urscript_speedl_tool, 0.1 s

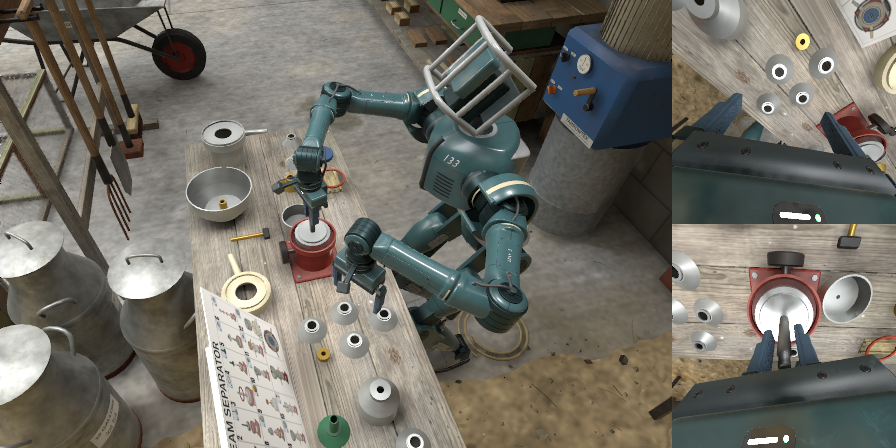R -62 945 896, 1 100 0, -50 0 87, 29. L 57 921 620, -2 100 0, -76 -1 65, 110. Base. Camera 1854, 1 74 68, 100 -1 0

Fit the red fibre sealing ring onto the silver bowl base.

speedl(in_tool([0.001, 0.000, -0.083, 0.00, 0.00, 0.00]), a=5) # right
rq_move(189) # right
speedl(in_tool([0.000, 0.000, 0.000, 0.00, 0.00, 0.00]), a=5) # left
rq_move(0) # left
set_base([0.000, 0.000, 0.00])
